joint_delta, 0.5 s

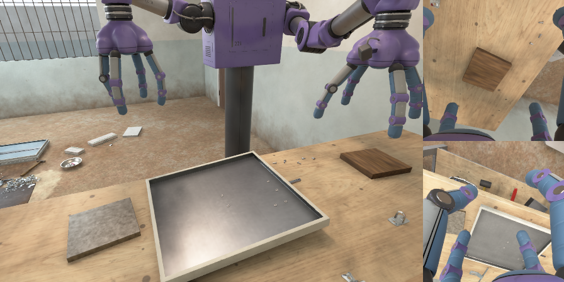R joints -5 110 106 -100 96 99, 472 -537 217, 0 0 -100, 40 92 0, 99, tips 0 -45 188, 73 0 187, 0 73 187, -73 0 187. L joints 71 -23 39 50 -145 143, 737 -13 184, 0 0 -100, -40 -92 0, 195, tips 0 110 179, 110 0 179, 0 -110 179, -110 0 179. Camera 1119 -536 374, -85 28 -44, 33 94 -3

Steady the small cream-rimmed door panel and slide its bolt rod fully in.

R498500499503495501443t500535491i476500501m500476501r524500501 L500501497503504498500
